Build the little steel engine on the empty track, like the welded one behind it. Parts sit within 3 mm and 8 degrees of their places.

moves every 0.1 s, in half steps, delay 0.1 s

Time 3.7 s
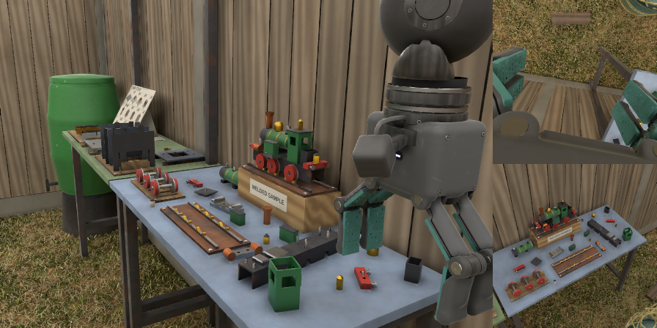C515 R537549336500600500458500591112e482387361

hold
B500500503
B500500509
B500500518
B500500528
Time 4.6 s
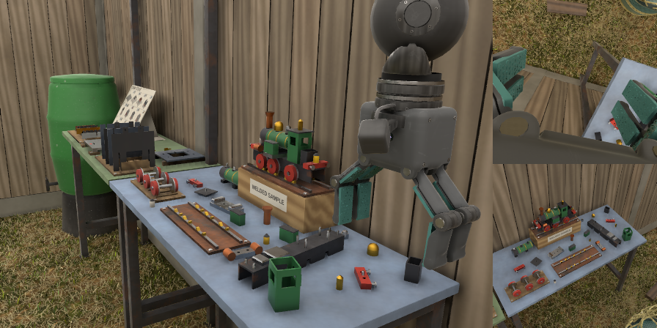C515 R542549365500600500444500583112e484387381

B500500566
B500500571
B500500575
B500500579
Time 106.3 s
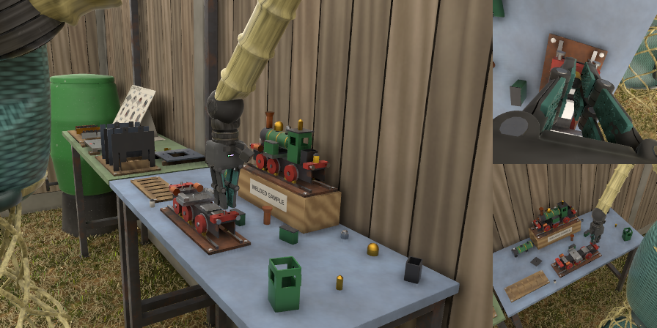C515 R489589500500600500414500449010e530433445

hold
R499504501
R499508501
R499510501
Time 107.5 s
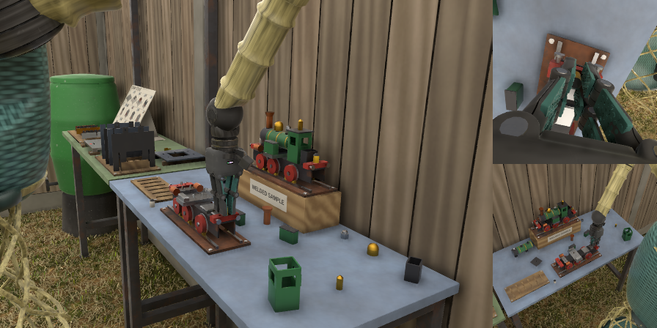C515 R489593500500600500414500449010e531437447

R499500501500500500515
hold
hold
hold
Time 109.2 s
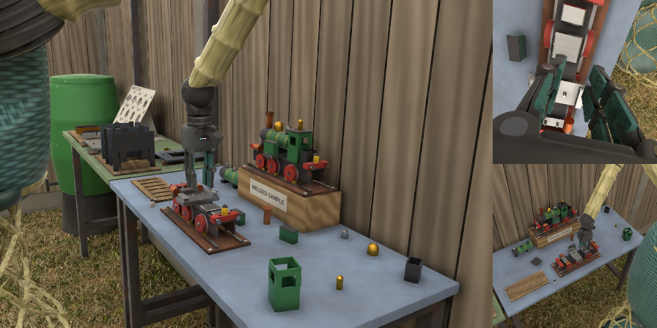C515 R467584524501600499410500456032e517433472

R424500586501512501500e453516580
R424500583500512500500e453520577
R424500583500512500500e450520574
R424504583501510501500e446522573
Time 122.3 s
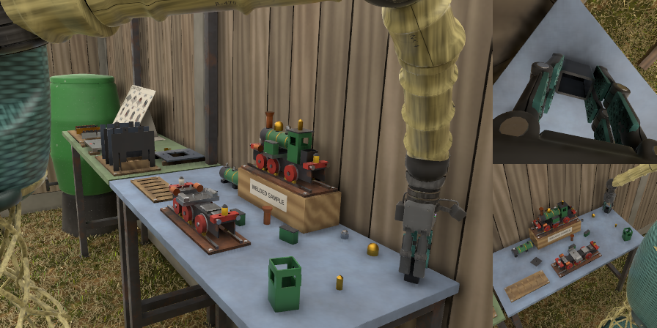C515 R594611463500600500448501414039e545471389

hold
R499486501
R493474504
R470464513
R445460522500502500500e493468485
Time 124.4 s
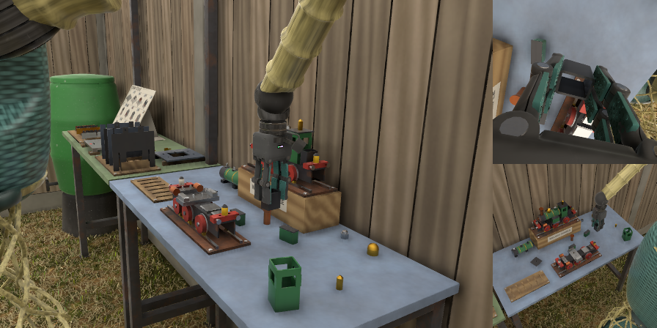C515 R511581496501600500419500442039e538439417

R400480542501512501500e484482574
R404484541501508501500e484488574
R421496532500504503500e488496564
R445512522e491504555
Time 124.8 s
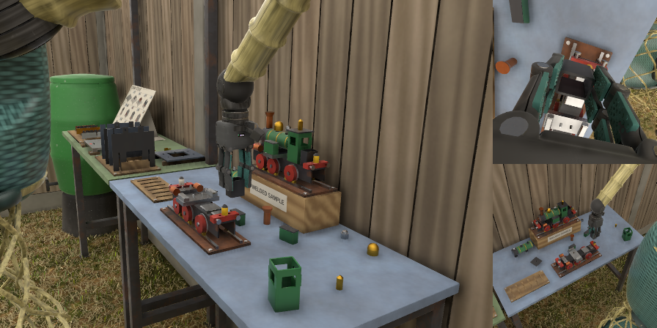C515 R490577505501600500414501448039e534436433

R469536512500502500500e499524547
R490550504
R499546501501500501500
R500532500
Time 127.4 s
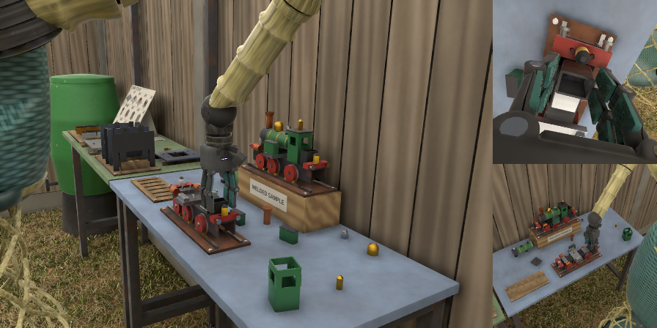C515 R484593507500600500414500448049e536447444

hold
R499486501
R500472500
R500460497
R501456493
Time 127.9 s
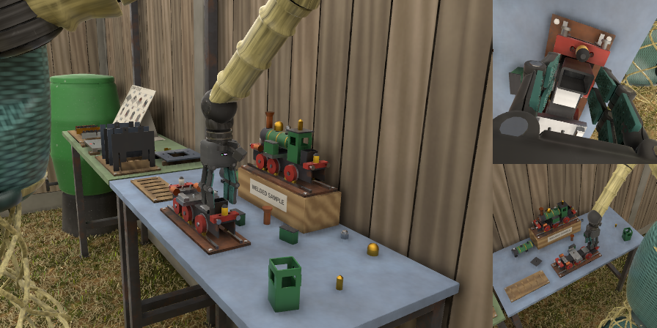C515 R485588507500600500414500448049e535443442

R512468473e504480456
R525486452499502501505e514494435
R539498426499508501500e518500411
R547502409500512500509e516500392
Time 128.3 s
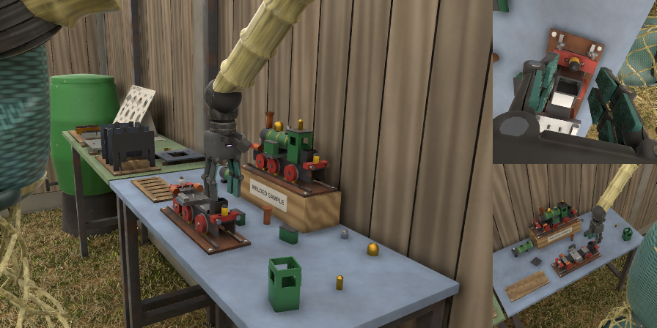C515 R490584497499600500413499451054e537440427

R549504402500512500500e513504384
R550504401499514499506e507506381
R550506401499514499500e502510376
R550508401499514499500e496512373
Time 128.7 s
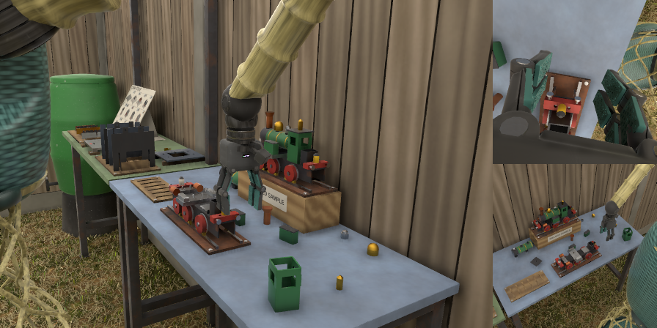C515 R500585476499600501409500459066e539441400

R550506401499514499500e487514370
R550506401499514499500e479516367
R550508401499516499500e472520369
R550510401499514499500e466520372
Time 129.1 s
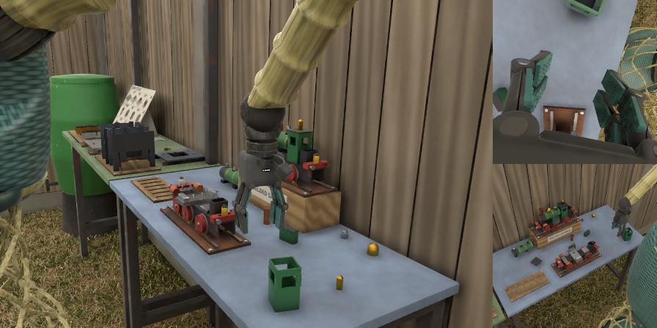C515 R511586454499600501405500470066e534445370

R546512410497510497500e466518394
R539514423497508497500
R528514446
R518512470
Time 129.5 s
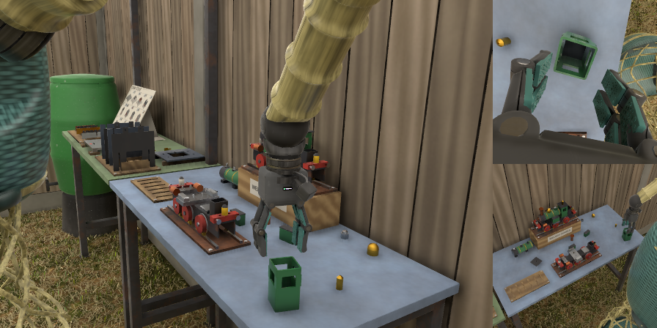C515 R519590438500600501403500475066e528448351

R508506489
hold
hold
hold
R500506500e501510496
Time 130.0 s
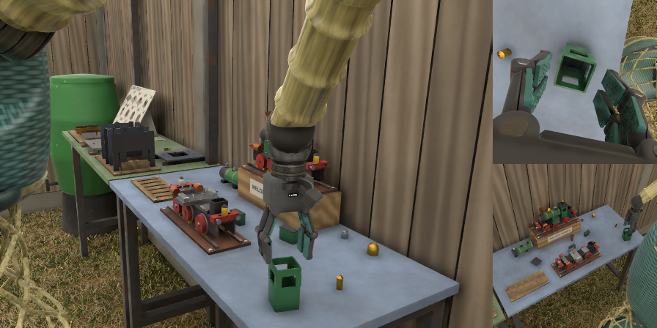C515 R520591436500600500403500476066e528448351

R501514501e504518499
R500526500e509526503
R499534501e513530507
R499530501e510528504
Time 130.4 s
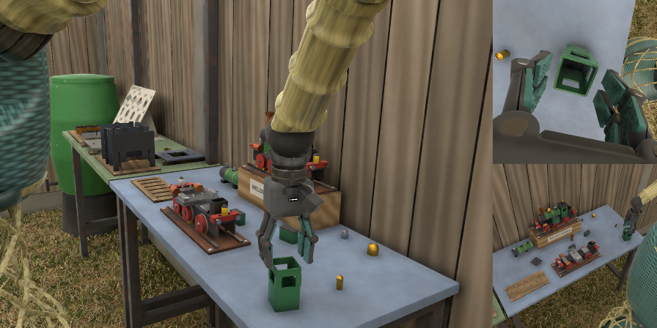C515 R520595436500600500403500475066e529453352

R499520501e507516504
Re503508500
hold
hold
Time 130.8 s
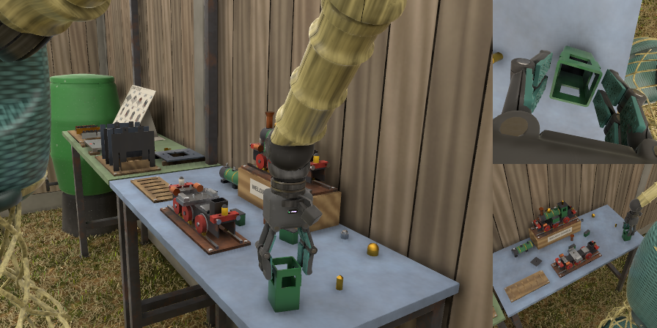C515 R520598436500600500403500475066e530455352

R500500500500500500473
hold
hold
hold
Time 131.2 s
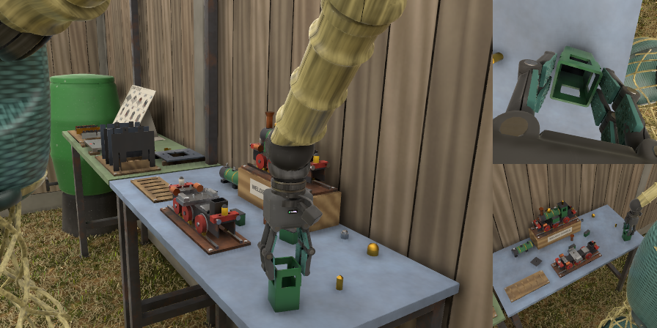C515 R520599436500600500403500475049e530455352

hold
hold
R499488501
R496476507
R486462526e499478510
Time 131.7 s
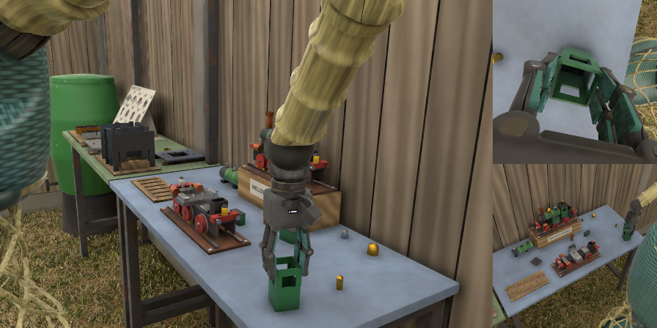C515 R520597436500600500403500476050e530454352

R475452545500498500500e504478527
R464448565500494500500e515470554
R460448578500492500500e521464576
R456452585500492500500e521462590
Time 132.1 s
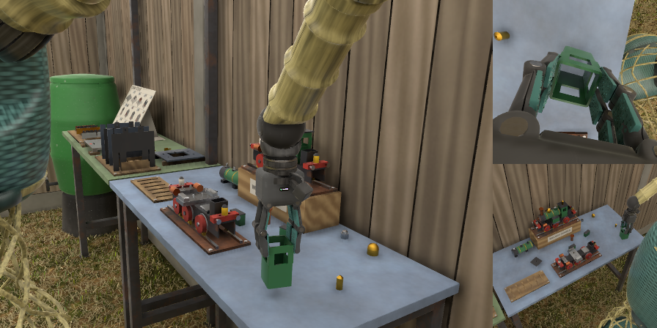C515 R515587447501600500404501473050e533447363

R454454587501490501500e515462596
R453456588501490501500e512460599
R453456588501490501500e508462600
R453456588501488501500e502462600
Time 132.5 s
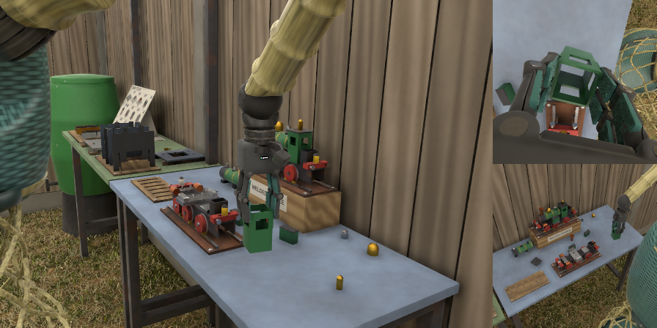C515 R505578466500600499406500466050e536438386

R453456588501488501500e498464596
R454458587501490501500e494466592
R456456588501490501500e488468592
R454458590501490501500e485468592
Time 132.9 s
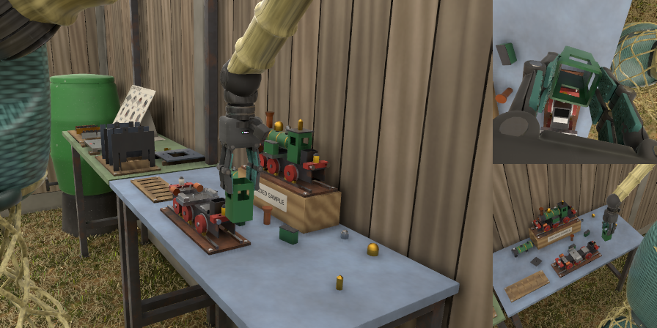C515 R497570482500600499409500459050e535432402

R454458590501490499500e482472589
R454462590501490499500
R453468588501490501500
R457480581e482492581
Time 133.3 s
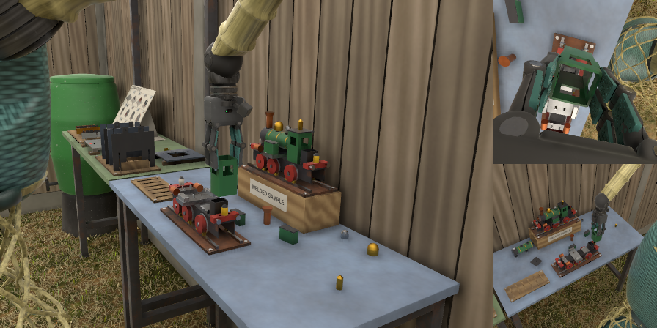C515 R486561504501600499413500451050e530425428

R467496568501496501500e485500569
R479518544e492512557
R489540523e499522544
R496558507e505532538
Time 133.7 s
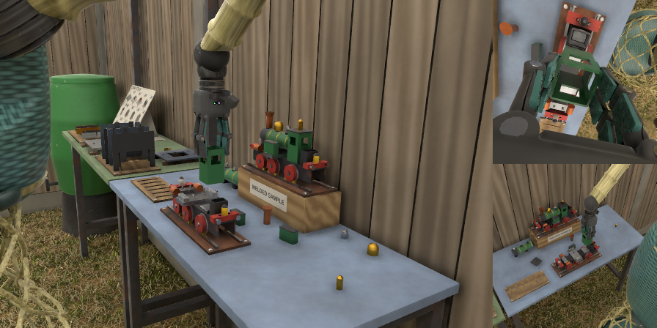C515 R479563516500600499414499449050e528427441

R501566501e507540535
R500552500e507532527
R499532499e503518517
R499512499e501508507
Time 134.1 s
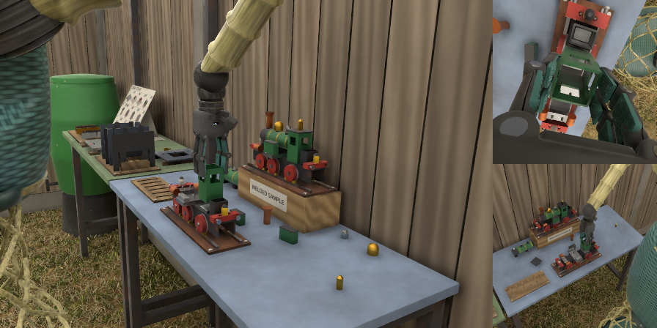C515 R479575517499600500414499449050e529434448

Re500502500
hold
hold
R500498500
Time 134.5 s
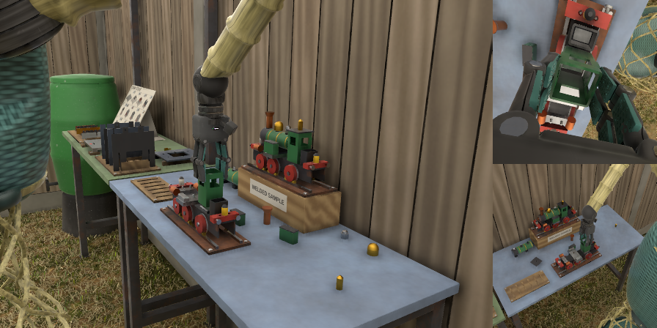C515 R479576517500600500414500449050e529434448

R500502500500500497500
R500506500
R499506501
R499506501
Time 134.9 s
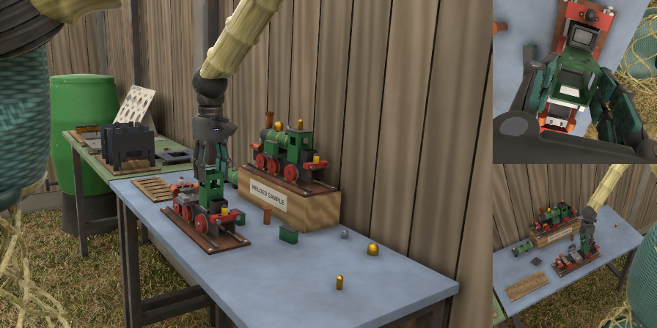C515 R479578517501600500414501449050e529434449

R500506500
R500506500
R500506500
R500506500
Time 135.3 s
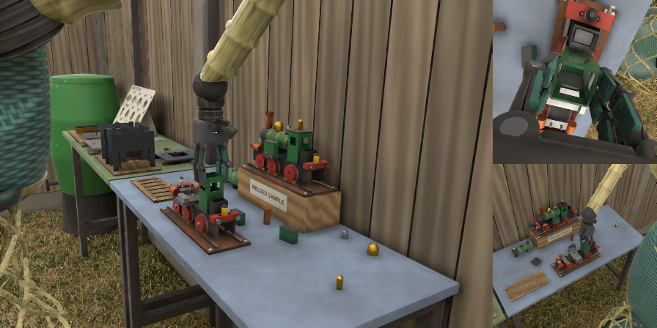C515 R479579517500600500414500449050e529436450

R500508500
R500506500
hold
hold
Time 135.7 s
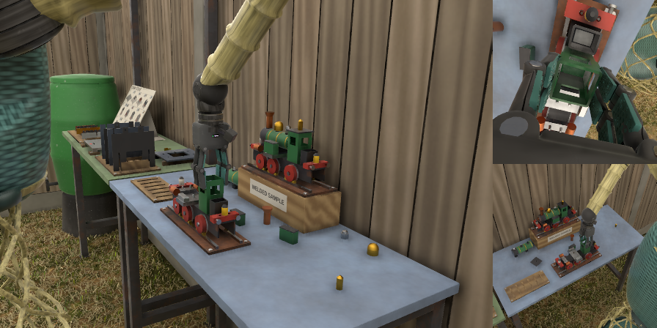C515 R479581517500600500414500449050e529436451

R500500500500500500510
hold
hold
hold
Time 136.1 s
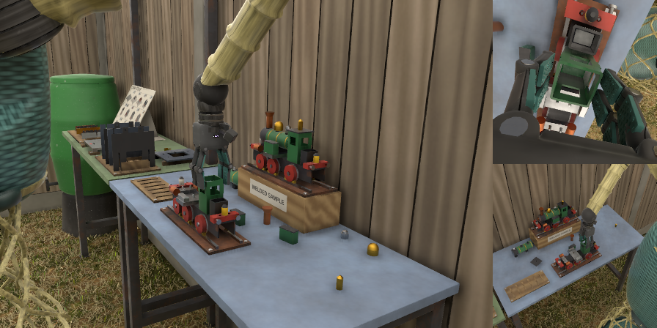C515 R479581517500600500414500449060e529437451

hold
R499500501
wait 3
R499488499e503498491
R500476500e500488486
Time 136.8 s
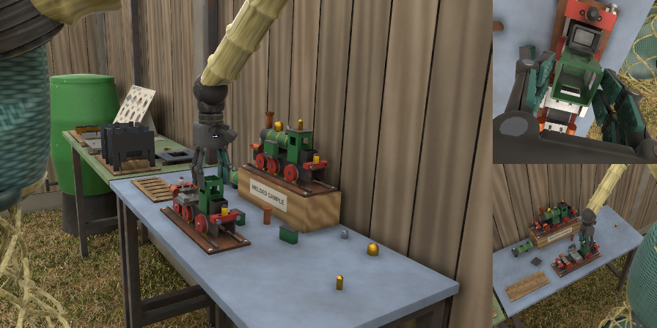C515 R479581517500600500414500449060e529436451

R499460507e496478484
R495452517e491474489
R490460541e487482513
R488476567500500500505e482496541
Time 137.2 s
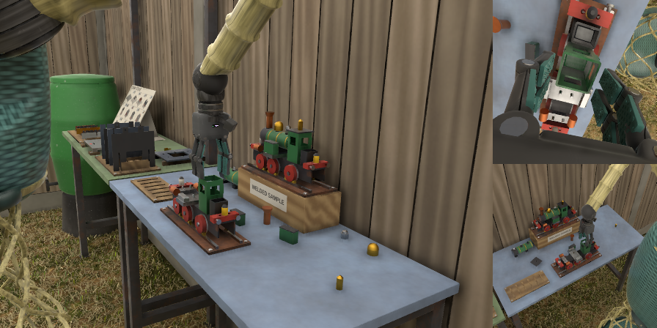C515 R478573519500600500414500449060e528432450

R482496589e477512567
R480510601500498500500e475526579
R481516602e474534581
R485518603500498500500e475536577
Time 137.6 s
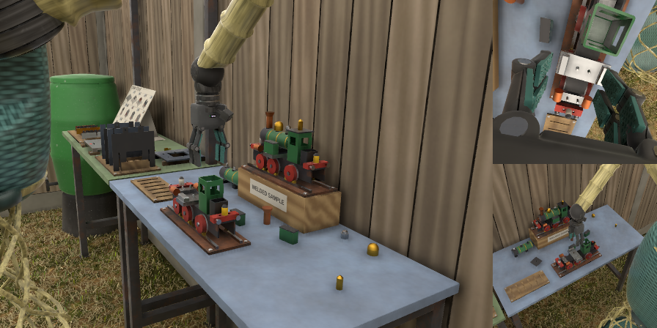C515 R475572539500600499414500448065e522436465

R494520603e477542572
R501520605503498500500e477544567
R507520605503498500500e478546560
R514520603e477548558
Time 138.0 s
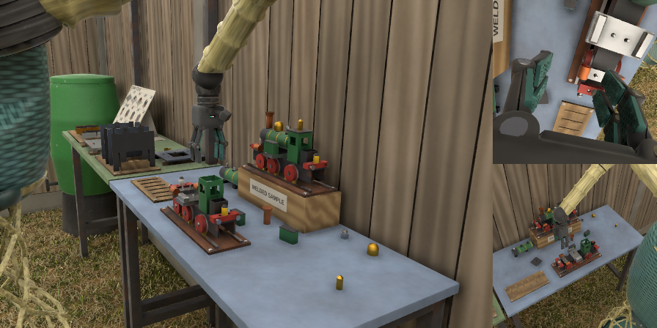C515 R474576562500600499415500447065e517446480

R519518603501498499500e476552555
R524518602
R528516600503498500500
R533516600e472554548
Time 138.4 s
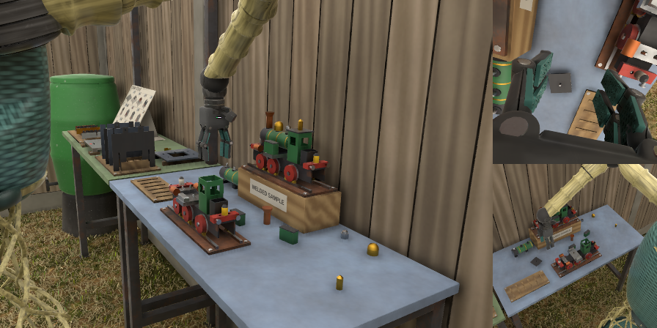C515 R478580581500600499416500446065e513454490

R535518599e471560547
R535520599501498499500e464566551
R538524599e457572556
R533528594
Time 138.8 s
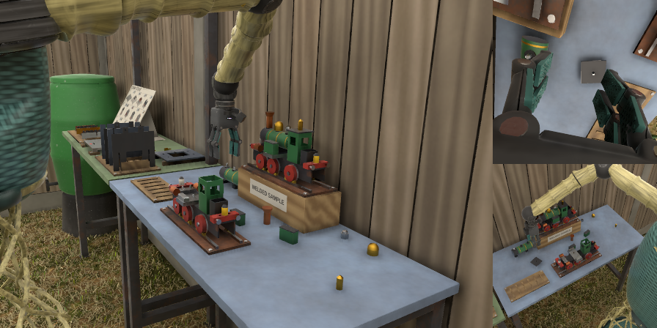C515 R485584606500600499417499445065e504472504

R530534580
R525538566
R517534542
R509526520
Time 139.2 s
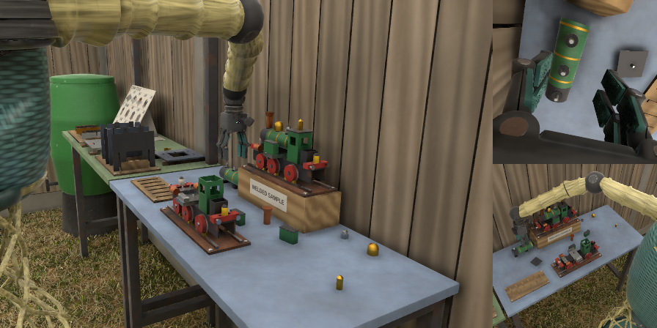C515 R491591622500600499417499445065e493486514

R506514506
hold
hold
hold
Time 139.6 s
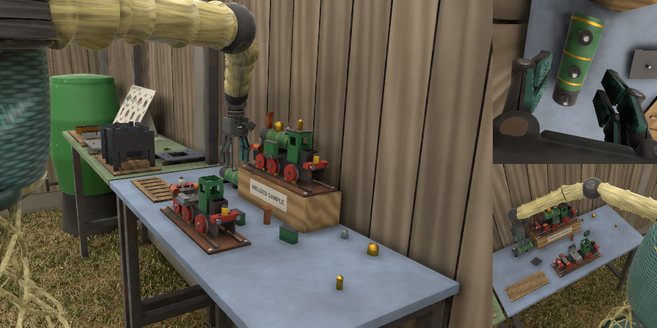C515 R492594624500600500417500445065e492488514

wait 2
R501500499
R501500499
R501500499
hold
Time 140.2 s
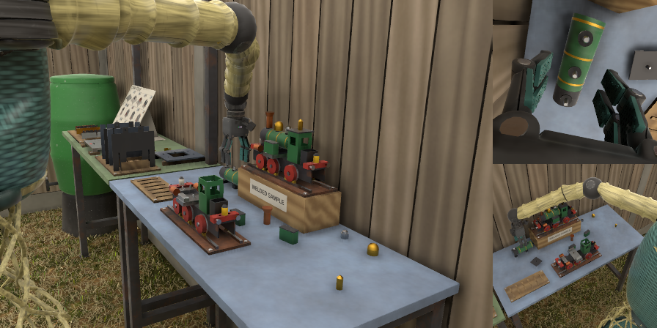C515 R492594624501600500417500445065e492487514

hold
hold
R499508501
R496518501
R497534500
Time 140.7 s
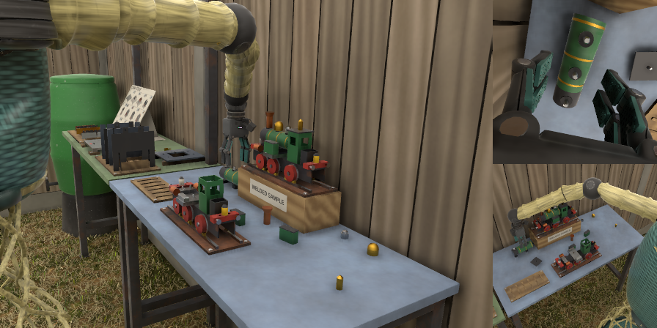C515 R492596624501600500417500445065e491489514

R500546500e493538501
R499554499e492546503
R500552500
R499540501
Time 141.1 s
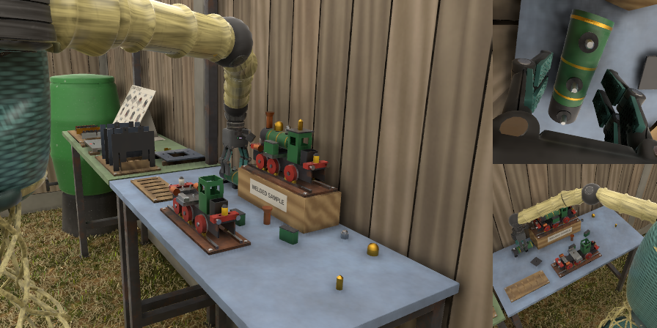C515 R492607624500600500417500445065e489498515

R497524500
R499510499
hold
hold
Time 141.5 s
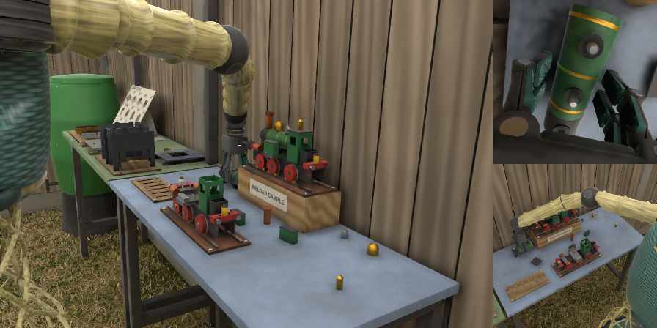C515 R492610624501600500417500445065e488500516

R500498500500498500472
hold
hold
hold
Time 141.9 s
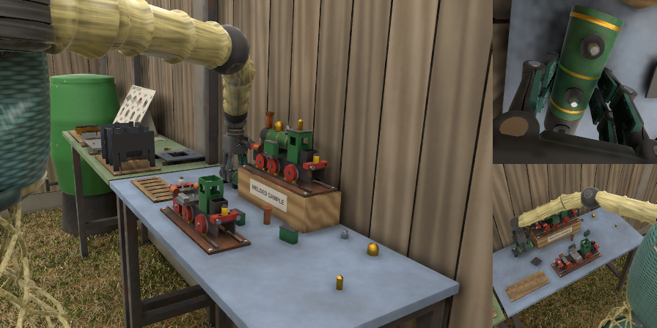C515 R492610624501600500417500444047e488500516

hold
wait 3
R500488500
R497472500
R497442497
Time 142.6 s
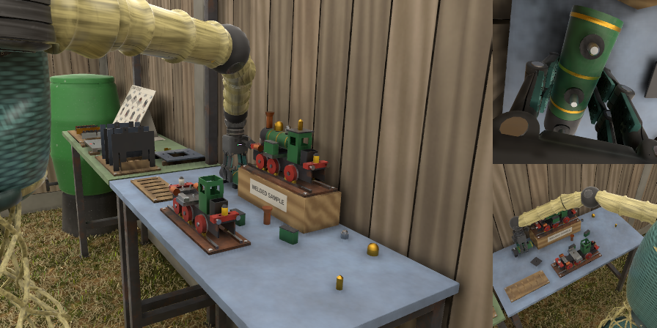C515 R492608624501600500417500444047e489498516

R494418492e528438486
R491398483500502500500e538418478
R484396470e541408470
R474402452
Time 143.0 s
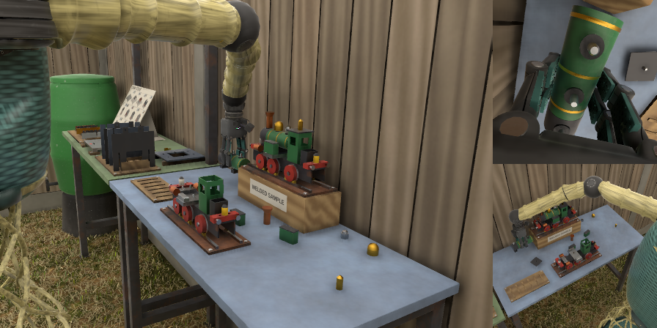C515 R490589620501600500417501445047e496481511

R464416437
R457438421500502500500e543416450
R452458411
R450478406499502501500
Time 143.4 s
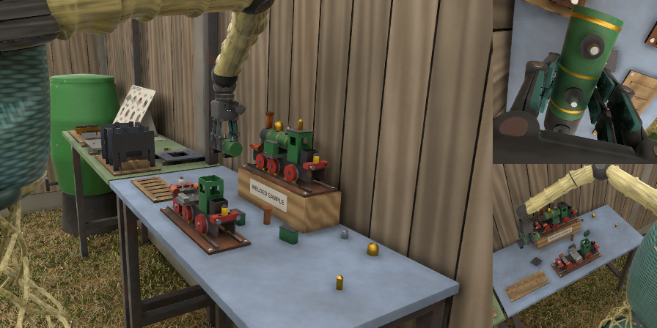C515 R481577604502600501416502446047e505462501

R448488404e526446459
R450496400499502501500
R454498399
R461496397499502501500e519458460
